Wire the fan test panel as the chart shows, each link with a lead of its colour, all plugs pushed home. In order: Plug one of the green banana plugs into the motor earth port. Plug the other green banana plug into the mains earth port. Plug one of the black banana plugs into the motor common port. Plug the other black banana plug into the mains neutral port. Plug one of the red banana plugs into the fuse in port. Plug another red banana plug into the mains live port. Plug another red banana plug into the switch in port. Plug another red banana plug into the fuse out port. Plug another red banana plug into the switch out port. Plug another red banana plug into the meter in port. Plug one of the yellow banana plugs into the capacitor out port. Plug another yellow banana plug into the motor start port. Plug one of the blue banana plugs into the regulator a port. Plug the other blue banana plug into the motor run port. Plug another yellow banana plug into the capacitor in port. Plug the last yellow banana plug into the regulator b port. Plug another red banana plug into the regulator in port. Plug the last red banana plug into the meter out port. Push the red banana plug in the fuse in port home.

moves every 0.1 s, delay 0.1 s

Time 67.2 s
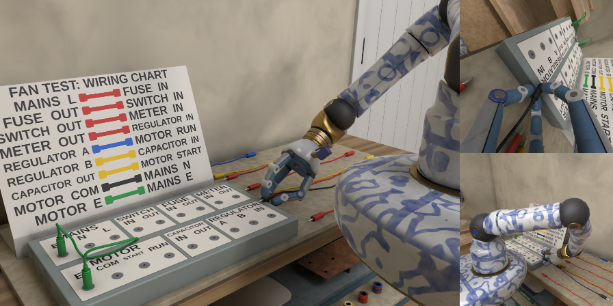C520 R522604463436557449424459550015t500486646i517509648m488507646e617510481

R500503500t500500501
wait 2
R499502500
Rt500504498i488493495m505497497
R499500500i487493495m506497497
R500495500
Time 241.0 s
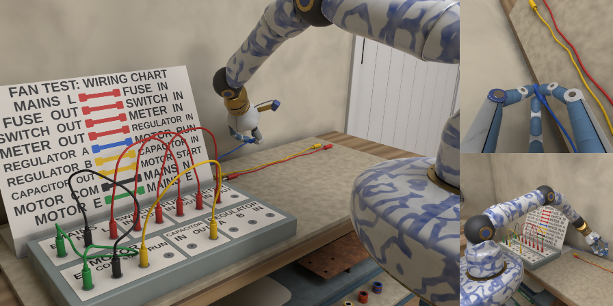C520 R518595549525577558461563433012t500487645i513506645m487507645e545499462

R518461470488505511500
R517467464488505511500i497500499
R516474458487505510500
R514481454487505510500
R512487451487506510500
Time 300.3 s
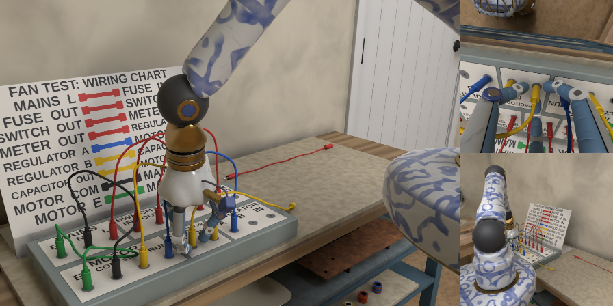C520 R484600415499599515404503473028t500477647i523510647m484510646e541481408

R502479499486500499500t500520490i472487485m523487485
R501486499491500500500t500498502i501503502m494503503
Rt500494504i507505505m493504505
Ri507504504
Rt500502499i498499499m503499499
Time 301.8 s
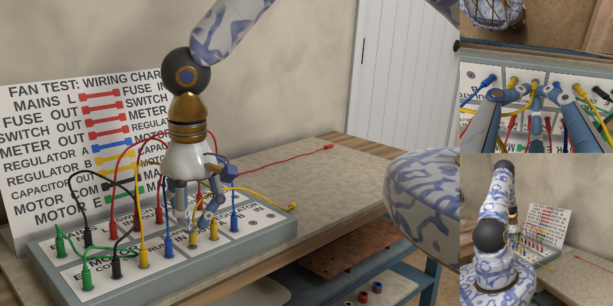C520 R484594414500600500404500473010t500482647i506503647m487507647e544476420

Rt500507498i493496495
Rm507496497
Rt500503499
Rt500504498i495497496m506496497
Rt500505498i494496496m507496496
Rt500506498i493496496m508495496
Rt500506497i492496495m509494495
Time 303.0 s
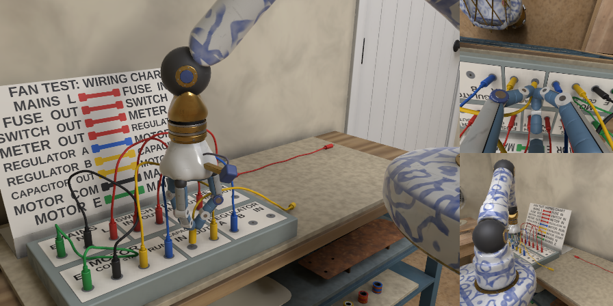C520 R484594414499600500404499473000t500489645i500499643m491506645e544476419

R500512501t500510495i487494492m516490490
R500514502t500506497i492497496m511492493
R500511503t500505498i494498497m507493495
R500506504t500497502i505504504m498498502
R500504504m500496501
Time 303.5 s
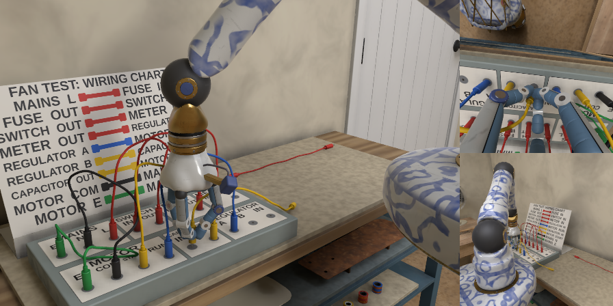C520 R484598413500600500404500473000t500488645i501499643m494508645e542479419

Rm501495501
Rm500495500
Rt500516492i481490486m513487489
Rt500527483i468483471m525480476
R500502501t500527482i469483470m526480475
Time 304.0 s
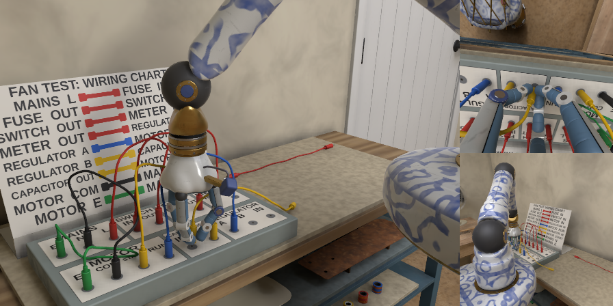C520 R484599414499600500404500473003t500485647i505501647m496508646e542479419

R499502502500500500500t500520488i474488478m519483482
R499502502t500518489i476490481m516484485
R499503502t500496502i502505502m493497504
R499505502m496495504
Rt500501500i497503500m496495501
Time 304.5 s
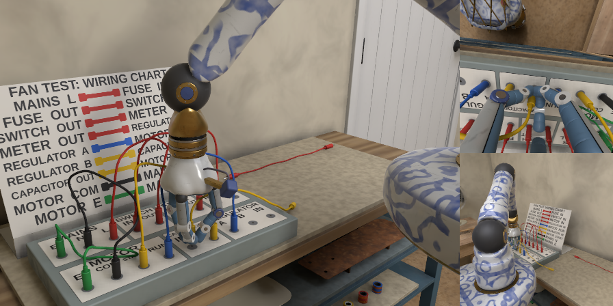C520 R484600413500600500404500473002t500487646i505498645m499508645e542480419

Rt500509495i487497493m506489493
R500501501t500516491i479491486m513486487
Rt500516491i479491485m515485486
Rt500514492i480493486m513485488
Rt500513493i481495488m511486490
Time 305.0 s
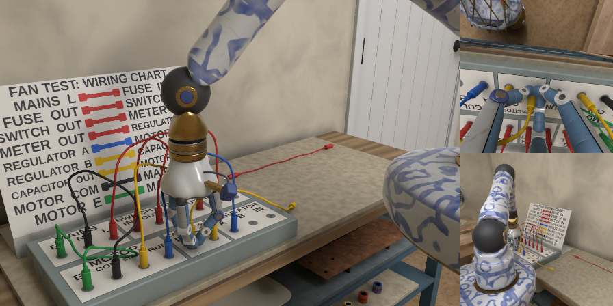C520 R484601413500600500404500473000t500489645i504496644m500507643e541481419

Rt500508496i490498493m505493495
R499500501t500501500i501505500m496498501
R500500500t500495501i508508502m490502503
Rt500489501i512511502m485505503
hold
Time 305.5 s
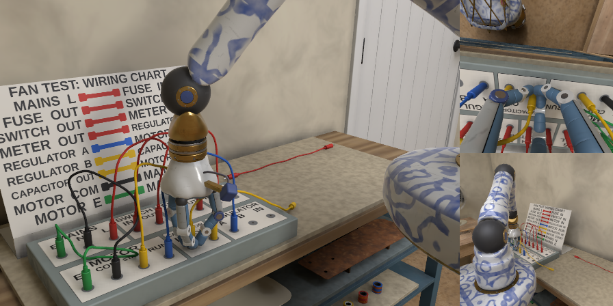C520 R484601413500600500404500473007t500485646i509502646m496510645e541480419

R500496501t500495500i506506500m488502501
R501492502t500501500m494498500
R501490502i501502500
R501491503t500502500
R501495502
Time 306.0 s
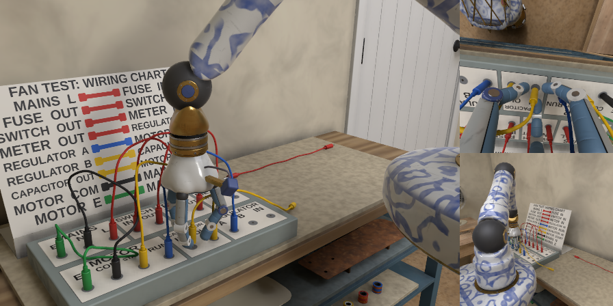C520 R484598414500600500404500473024t500479646i517510646m483510646e543478420

hold
hold
R500499500
R500498502
R500497503t500502500i498499500m502499500
R500497503t500505500i496498500m504498500
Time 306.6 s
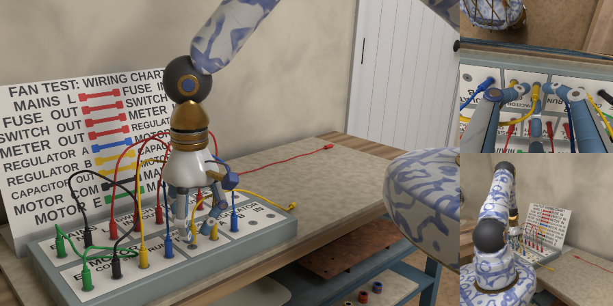C520 R485597415500600500404500473023t500480646i517510646m483510646e543478420

hold
Rt500505500i496498500m504498500
Rt500505500i496498500m504498500
Rt500505500i496498500m504498500
Rt500505500i496497500m504498500
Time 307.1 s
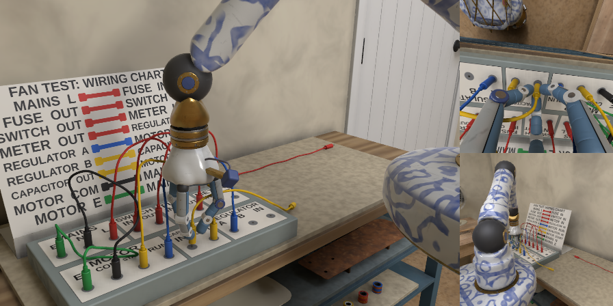C520 R485596415500600500404500473011t500487647i512507647m488507647e544477420

Rt500502498i497498498m503498498
Rt500508495i489493493m511493493
Rt500514492i482489488m517490488
Rt500516491i480488486m519489487
Rt500511495i487492492m513493493
Rt500510495
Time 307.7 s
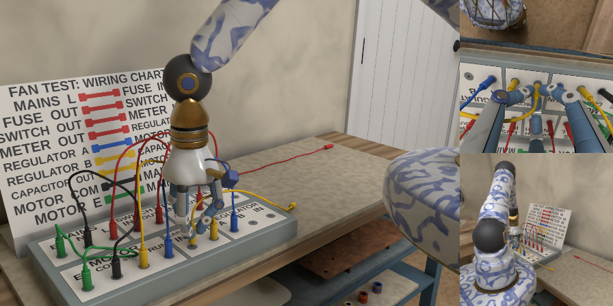C520 R485596415500600500404500473008t500489646i510506646m490506646e543478420

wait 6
R500501500t500515491i481488487m519489487
R499503499t500517490i479487485m521488485
R499505499t500517490
R500507500t500519488i476485481m523486482
R500509500t500521486i473484478m526485479
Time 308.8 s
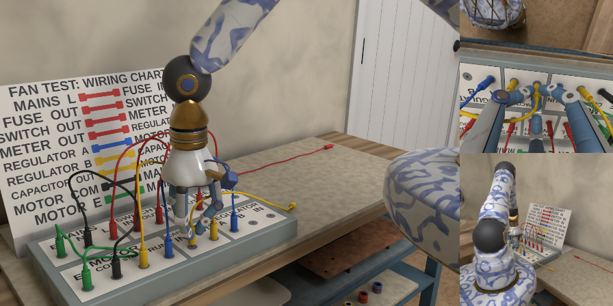C520 R484597415500600500404500473007t500490646i510506646m490506645e543478420

R501511500t500523485i471482476m528483477
R501512500m528484477
R501513500
R500510500t500523485
hold
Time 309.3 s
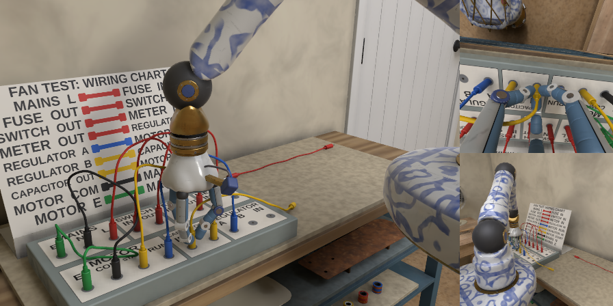C520 R484599415499600500404499473006t500490645i510506645m491505645e542479420

hold
R500505501t500517491i478487485m521488486
R500501501t500505498i493496497m507496497
R500501500t500499500i501500500m499500500
R501501500m499501500
Rt500499499i501501499m499501499
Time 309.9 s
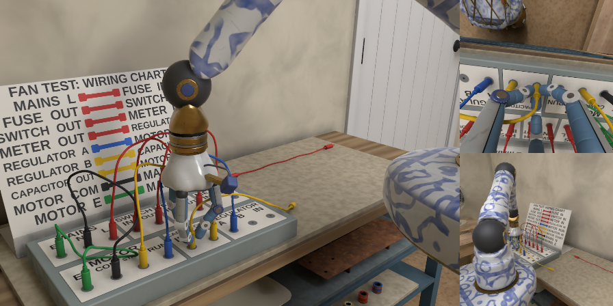C520 R484599415499600500404500473010t500488646i512507646m489506646e542479420

Rt500498499i501501499m499501499
R500500501t500494500i505503500m495503500
R500498499t500493501i507503501m493504501
R501488493500497500500t500494501i505502501
R504478483500493500500t500497501
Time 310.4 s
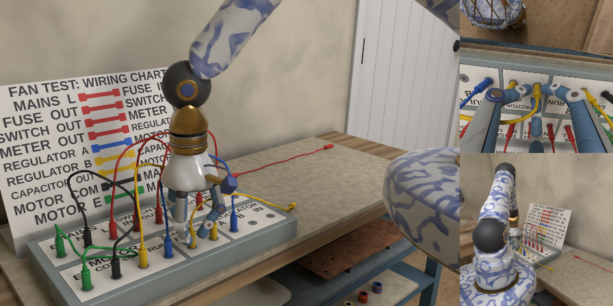C520 R484599415500600500404500473020t500482645i516510646m485509645e542479420

R512475470500489500500
R521476459500487500500m500500501
R533474463500490500500t500499500e525471481
R542471475
R547469495
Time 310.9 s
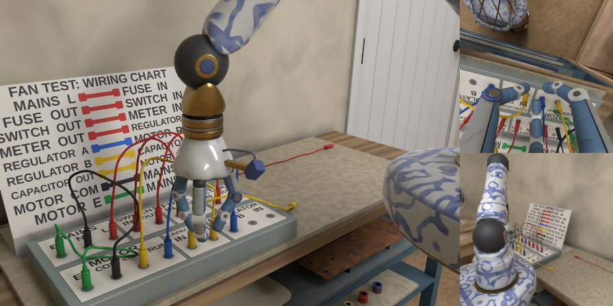C520 R493587400499600500410499457026t500479646i518511646m481511647e551468413

R547470512
R543474522
R537478523
R522487516
R508495507
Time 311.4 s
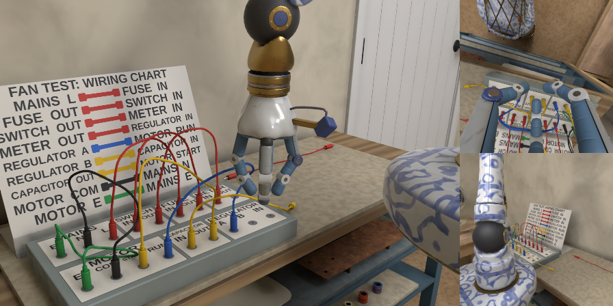C520 R516572405498600500410498456027t500478646i518511646m482511647e574451416

hold
hold
R507498511501498499500
R515496524503494498500
R523495537506489497500
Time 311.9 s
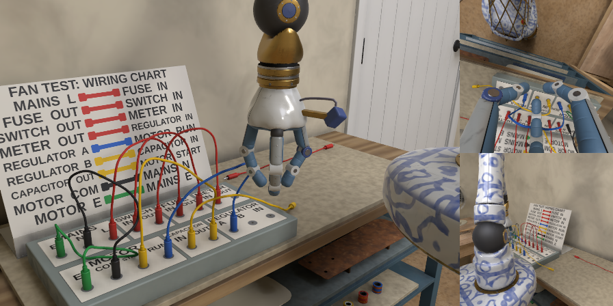C520 R518571407500600501411500455027t500478646i518511646m482511647e575451416

R527496544508485496500
R525501550509484495500
R519507553509483494500
R513514554509483493500
R508519554509483493500
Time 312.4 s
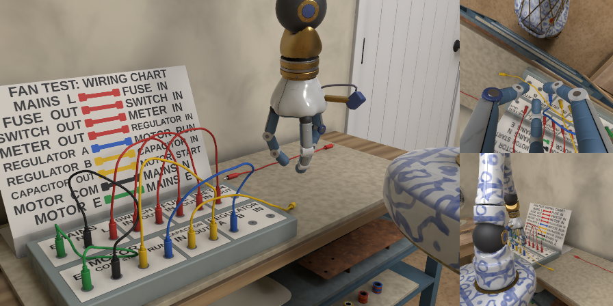C520 R530572434505599515427514433027t500478646i518511646m482511647e579449421

R505524552509483492500
R503528550509483492500
R500536543509484492500
R499542534508484491500
R498542521507486492500
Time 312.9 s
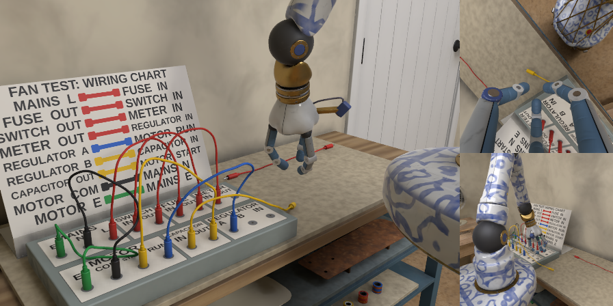C520 R532587459512594532453534419027t500478646i518511646m482511647e563460428

R498537510506489494500
R498528503505492496500
R499521501503495498500
R499511500
hold
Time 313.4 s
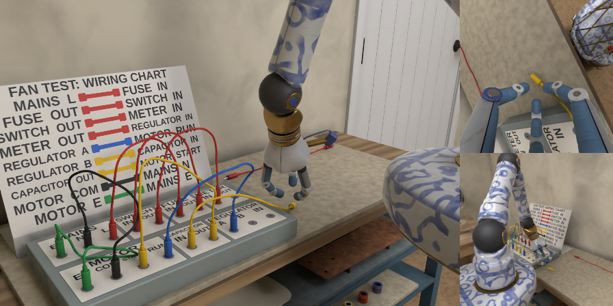C520 R532601463515590541469543416027t500478646i518511646m482511647e551470426

hold
hold
R503505507497499500500
R506511513494498501500
R506515514493497502500
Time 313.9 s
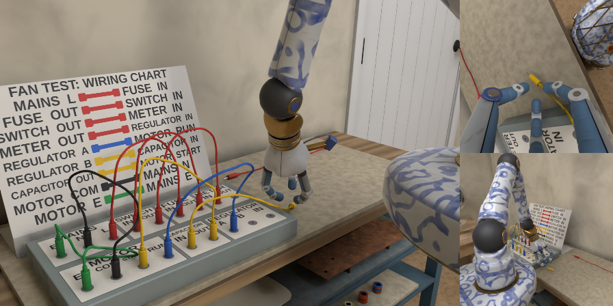C520 R532603464515591540469542415027t500478646i518511646m482511647e550471427

R505516511494497503500
R503514506
R502512504t500502500i498499500m503498499
R500508501t500504500i496498500m505497499
R500506500t500504500m505497500
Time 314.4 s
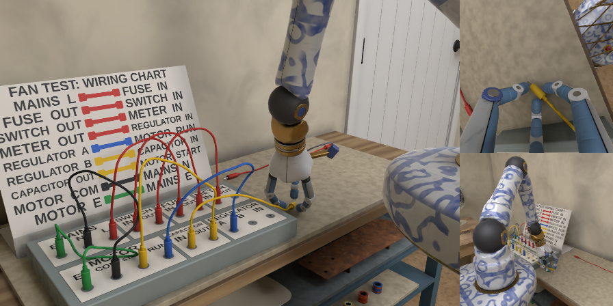C520 R534611469511594533471535411026t500479646i518510646m482510647e548475433

Rt500504500i496498500
R500503501t500499500i496499501m503499501
Rt500501500i500501500m501500500
Rt500505498i496499498m504499498
hold
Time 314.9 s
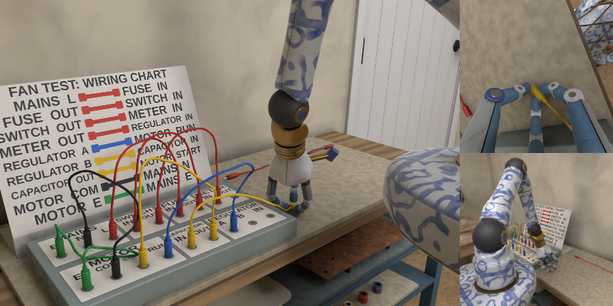C520 R534612469511594533471535411017t500481647i514507646m487506646e547476433

hold
R503490503497503502500m503499499
R504477507494507506500
R498469519490511510500t500502499m503498498
R489469529486515513500i496498498m504498498
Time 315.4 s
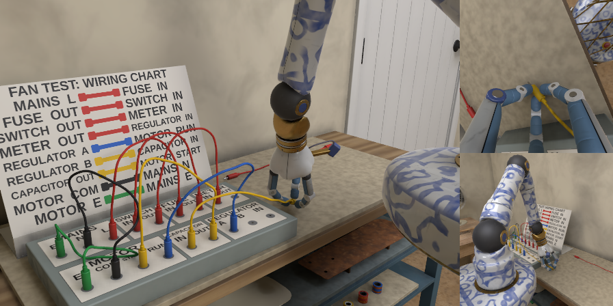C520 R535608470509595529466530411013t500485645i513507645m488506646e553471437

R481473538483518514500
R476478539482518514500i496499498
R469488526482518513500
R463496510481518512500m504499498
R463505494482516510500
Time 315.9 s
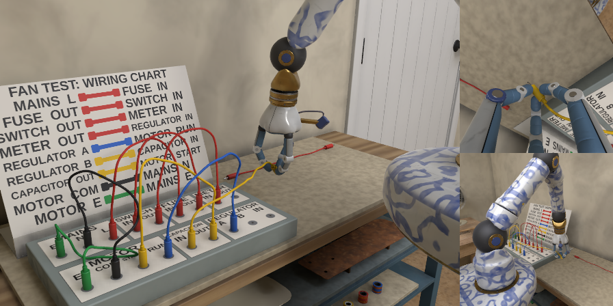C520 R522596485490599499435493424013t500485645i513507645m488506645e579473469

R470510485484513508500
R478511484490509505500
R484508487495505503500
R491505492
Rm504500498
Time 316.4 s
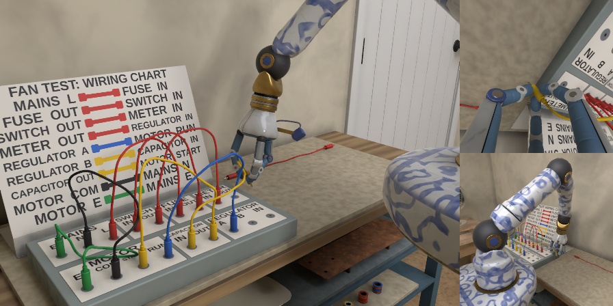C520 R510600479479596483425473439013t500485645i513507645m488506645e577481475

hold
Rt500500501i495500498
Rt500499501i496501499m503500499
R498503498499500500500i497501500
R496506495t500498501i498501500m502501500
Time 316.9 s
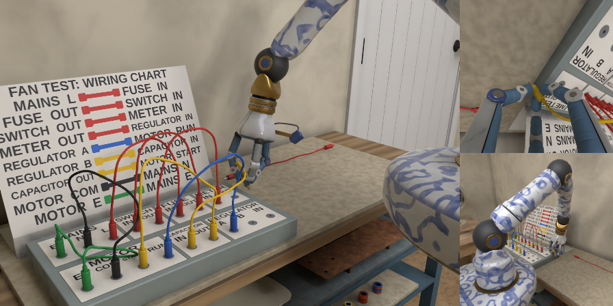C520 R509600479479596483425473439013t500485646i513507645m488506645e577481475

R495506495t500499500i499500500m501500500
R496504496
R497503497i500500499
R497502497m501500500
R497500497
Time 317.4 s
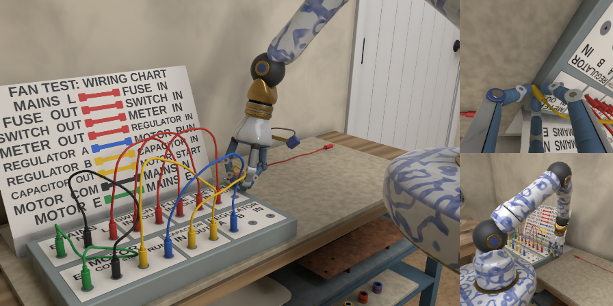C520 R507602477479596482425472440015t500483646i514508646m487507646e575483475

R497500497i500500501m500501501
R497500497
R497500497
Rm499501500
hold
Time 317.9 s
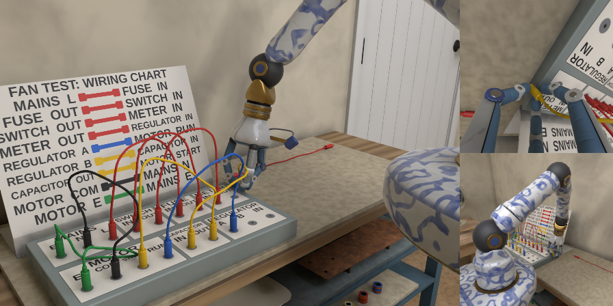C520 R506602476479596483425472440016t500480647i514508646m488506646e574483475

hold
R499500499t500505499i498499499m502500500
R501498501t500508497i494497497m505497498
R505494504
R509490507t500507497m505497498
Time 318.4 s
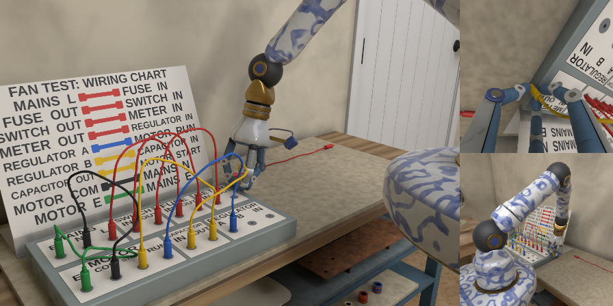C520 R506602476479596482425472440012t500483646i512507645m490506645e575482475

R509486507t500505498i495497497m506497497
R506485505t500506498i493496497m507496497
R503489502i492495496m507496496
Rt500507497i491495495m508495495
Rt500508496m509495494
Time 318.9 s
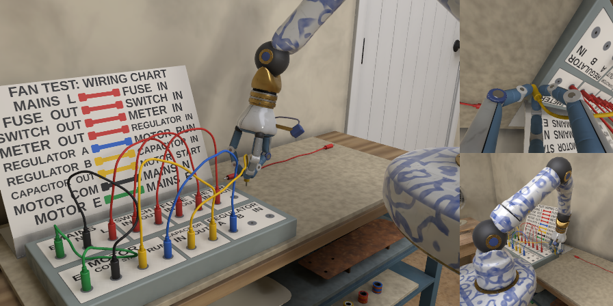C520 R510596478478596482425472440009t500485646i511506645m491505645e579479475

Rt500509496i490494494m510494494
Ri489494493m511494493
R500497500t500510495i488494493m512494493
R501487498499499500500t500511495i487493493m513493492
R504478493499497500500t500512494i486493492m514492491
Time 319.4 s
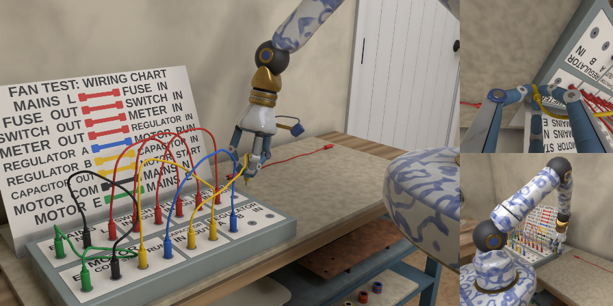C520 R510596478479596482425472440008t500485646i510506644m492505644e579478474

R514479478498493500500i485492491m515492490
R522486462497491500500t500513493i484492490m516491489
R527493454497490500500
R526498452496490501500
R522502450496490501500
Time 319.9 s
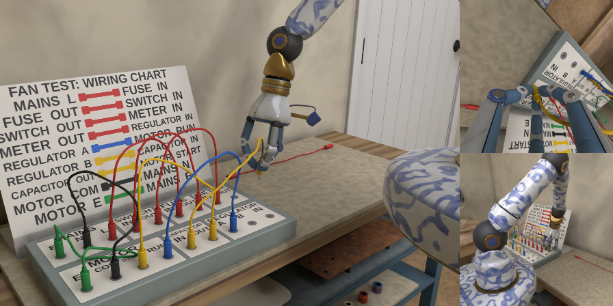C520 R519588462481595476434470431008t500486646i510506644m492505644e587468469

R513506451496490500500
R493510458496490500500
R476513468496491501500
R471511478497493501500
R477508484498496501500
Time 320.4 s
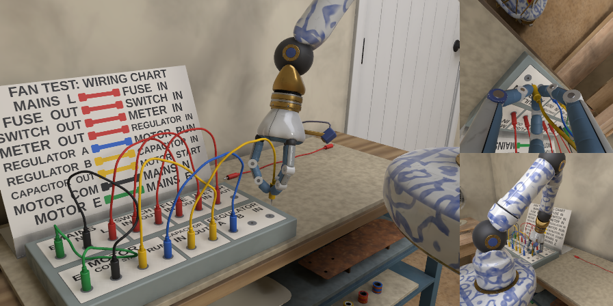C520 R519591442484593468446465424008t500486646i510506644m492505644e581471469

R484505488
R489503492
R495501495500500500500
R499500499
hold
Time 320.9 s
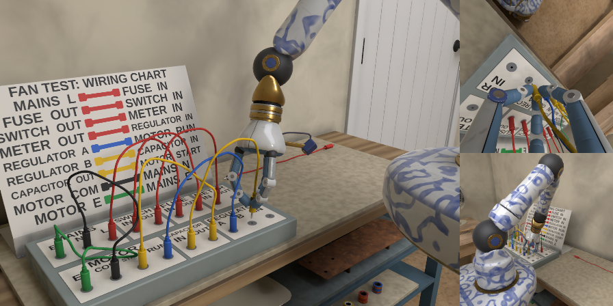C520 R511594436485593466449463422008t500486646i510506644m492505644e573475468

hold
R499500500503500498500
R499500499506500495500
R498500499508500494500
R498500499508500494500
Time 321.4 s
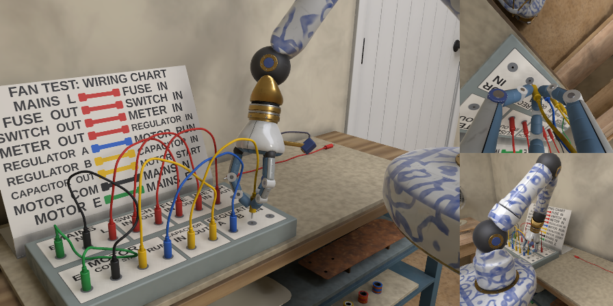C520 R511594436489595471447469421008t500486646i510506644m492505644e569473462

R500501499
R500501500
hold
R500500500
hold
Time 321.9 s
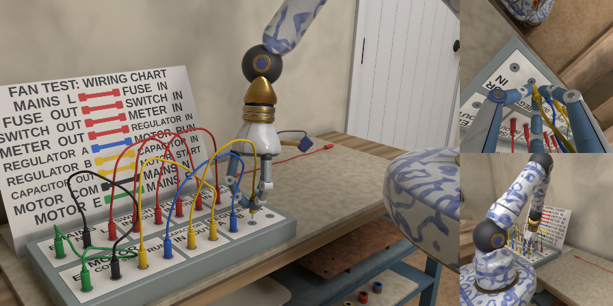C520 R511595436493597476446476419008t500486646i510506644m492505644e567472459

hold
R500501500i484493490m517492489
R500502499501500501500
R500503499501500502500
R500503500
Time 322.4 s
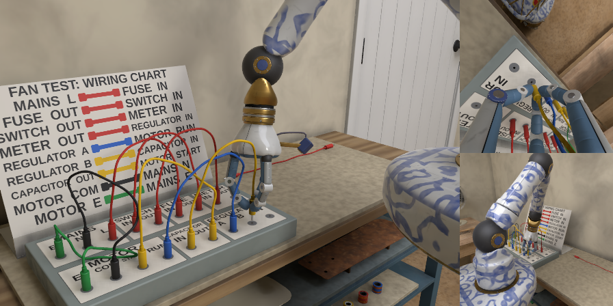C520 R510596436491597477447476419008t500486645i510506644m492506644e566472459

R500504500
R500505500
R500506500
R500506500
R500504500
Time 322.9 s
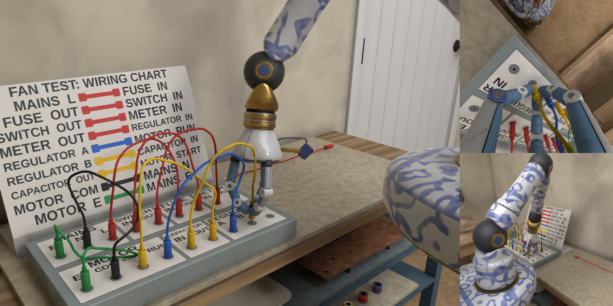C520 R510598436491597477447476419007t500486645i509506644m492506644e566473459

hold
hold
hold
R500504500t500519489i476488483m524487481
R500508500t500521487i474487480m527485477
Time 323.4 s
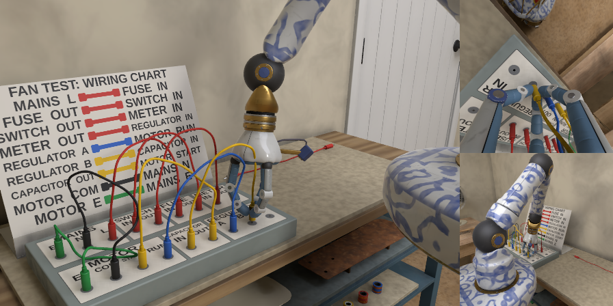C520 R510599436491597477447476419007t500486645i509507644m492506644e565474459

R500510499i474486480
R499510499
R499511500t500520488
R500512500m526484478
R500512499t500521487i476483480m524483480
